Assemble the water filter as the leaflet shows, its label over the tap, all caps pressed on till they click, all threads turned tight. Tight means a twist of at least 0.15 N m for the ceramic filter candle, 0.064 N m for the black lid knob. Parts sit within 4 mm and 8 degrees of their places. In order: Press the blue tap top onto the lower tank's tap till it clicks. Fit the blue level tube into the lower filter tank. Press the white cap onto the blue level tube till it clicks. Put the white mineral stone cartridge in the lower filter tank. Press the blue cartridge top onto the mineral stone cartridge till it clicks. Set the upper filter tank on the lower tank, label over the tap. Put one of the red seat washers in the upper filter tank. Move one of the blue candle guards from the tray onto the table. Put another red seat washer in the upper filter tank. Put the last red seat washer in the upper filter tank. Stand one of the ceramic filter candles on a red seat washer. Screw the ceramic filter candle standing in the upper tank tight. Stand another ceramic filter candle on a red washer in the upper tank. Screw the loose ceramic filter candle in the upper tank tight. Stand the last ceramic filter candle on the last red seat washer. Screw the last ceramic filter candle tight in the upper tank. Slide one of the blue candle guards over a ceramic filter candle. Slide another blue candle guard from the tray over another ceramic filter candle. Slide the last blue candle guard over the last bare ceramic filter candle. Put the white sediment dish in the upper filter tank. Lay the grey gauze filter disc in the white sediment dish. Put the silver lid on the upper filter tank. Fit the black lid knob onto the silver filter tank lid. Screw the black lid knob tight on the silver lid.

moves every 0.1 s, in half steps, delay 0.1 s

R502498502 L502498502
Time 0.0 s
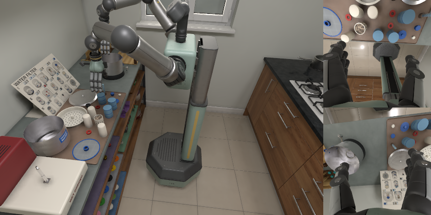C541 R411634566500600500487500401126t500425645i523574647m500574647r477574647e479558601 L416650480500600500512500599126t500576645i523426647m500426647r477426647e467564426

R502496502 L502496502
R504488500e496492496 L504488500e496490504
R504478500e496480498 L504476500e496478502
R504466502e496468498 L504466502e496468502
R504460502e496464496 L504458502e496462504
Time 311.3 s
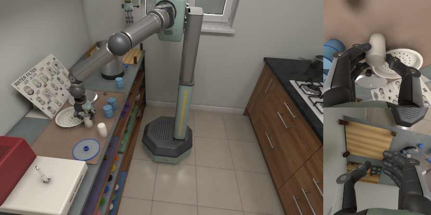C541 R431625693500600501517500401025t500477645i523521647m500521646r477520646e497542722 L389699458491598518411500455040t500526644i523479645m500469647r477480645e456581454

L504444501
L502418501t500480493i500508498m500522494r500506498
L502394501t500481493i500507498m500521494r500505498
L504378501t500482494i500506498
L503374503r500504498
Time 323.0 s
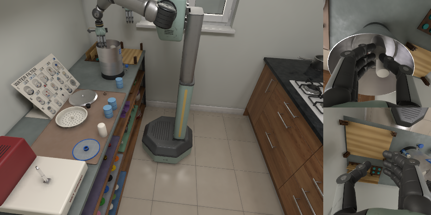C541 R431625694500600500517500401025t500477645i523521647m500521646r477520646e496542722 L384653620500600499491501600007t500513645i523488647m500489646r477489646e429552564

L499514498500612500500e499508502
L499514498500610500500m500494504e500510506
L498514499501602498500e501508504
L500514500501586498500m500493504e501506504
L500514500500556500500
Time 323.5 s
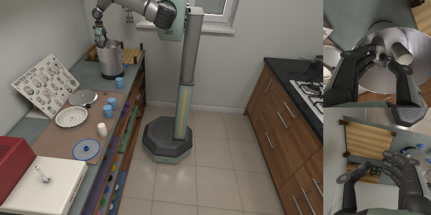C541 R431625693500600500517500401025t500477645i523521647m500521646r477520646e496542722 L384653620500600499578501563006t500514645i523488647m500491646r477489646e429551564

L502514501500524500500m500492504
Lt500499499m500491503
hold
Lm500490503
L502508501m500490504
L502496501t500499500
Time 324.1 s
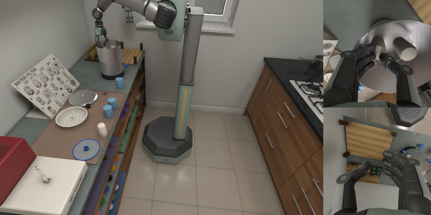C541 R431625694500600500517500401025t500477645i523521647m500521646r477520646e496542722 L384653620499600499588501548006t500514645i523488647m500490646r477489646e430550565

L502492501502482499500m500490504
L501494496502454501500
L504496495500426500500m500504498
L506496495500402500500m500507497
L506498495501390502500m500507497
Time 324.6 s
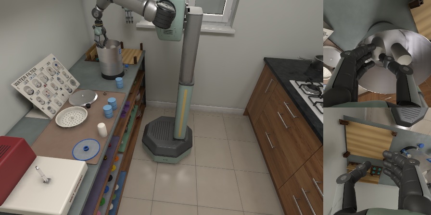C541 R431625694500600500517500401025t500477645i523521647m500521646r477520646e497542722 L383652621500600500567500574014t500513645i523488647m500481649r477489646e429551563

L504498495501388502500
L504500495500386500500
L505500497500388500500
L504500499500384500500
L505500497499384502500e503512509
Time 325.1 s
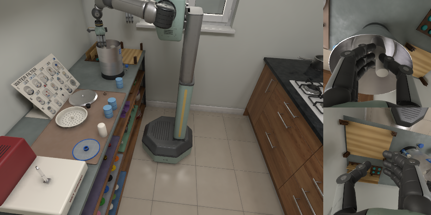C541 R431625694500600500517500401025t500477645i523521647m500521646r477520646e497542722 L384652621500600500468500595008t500513645i523488647m500488647r477489646e426559562

L506500495499388502500e504500507
L504496495501384502500
L503498497502384501500e503508509
L503500497500386500500e506500514
L502498499500386500500e505500512
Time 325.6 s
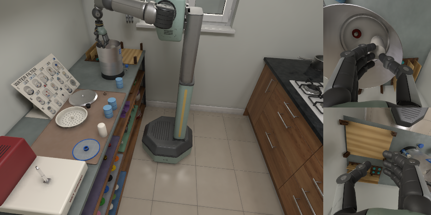C541 R431625694500600500517500401025t500477645i523521647m500521646r477520646e497542722 L384652620500600500401500514008t500513645i523488647m500488647r477489646e426561561

L505498497502388501500e505504510
L503498497499384502500e502504507
L504498495499384502500e503506509
L503498497501386502500e504502507
L503498497502384501500e504502507
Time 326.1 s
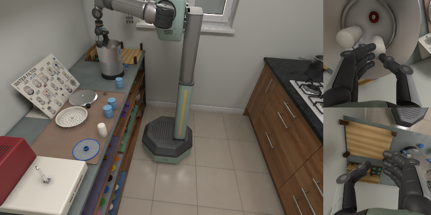C541 R431625694500600500517500401025t500477645i523521647m500521646r477520646e497542722 L384652621500600499441499419008t500513645i523488647m500488647r477489646e426560562

L504498495502388501500e505504510
L503500497500386500500e502508509
L503500497500384500500e502508509
L503498497501384502500e501506504
L504498495499398502500e501506504
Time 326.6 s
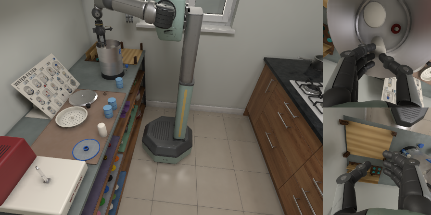C541 R431625694500600500517500401025t500477645i523521647m500521646r477520646e497542722 L384652621500600500545500411008t500513645i523488647m500488647r477489646e427561562

L504498495500416500500
L503502497500446500500
L505508497500478500500
L503510497
L506512495
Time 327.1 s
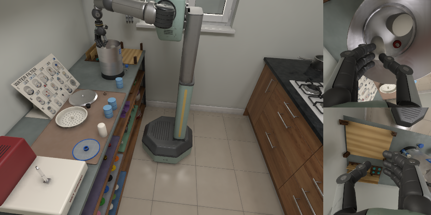C541 R431625694500600500517500401025t500477645i523521647m500521646r477520646e497542722 L384652621500600499590500456007t500513645i523488647m500488646r477489646e426563563

L506512495500520500500m500500501
L506512495500548500500t500501501
L503512497500576500500
L503512497499600498500e505486510
L503514497499614498500e509480513
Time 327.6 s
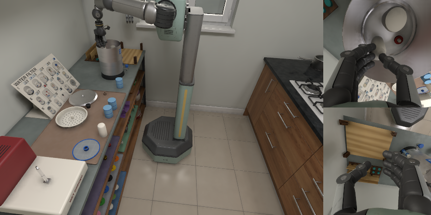C541 R431625694500600500517500401025t500477645i523521647m500521646r477520646e496542722 L384653621499600500571501430007t500513645i523488647m500489646r477489646e426561562

L504514495498618499500m500500502e508478509
L504512495498620499500e508480509
L502512494499618498500m500499502e509482511
L502514494499616498500e507492511
L502514494500614500500e502504507
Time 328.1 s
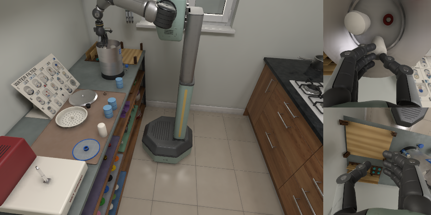C541 R431625694500600500517500401025t500477645i523521647m500521646r477520646e496542722 L384653621500600500471500404007t500514645i523488647m500490646r477489646e429553564

L502514494500612500500m500498502e499512504
L500514494498612499500m500497502e502508507
L499514496498614499500e502508507
L501514496498612499500m500497502e500512506
L502514494498612499500t500499500e499514504
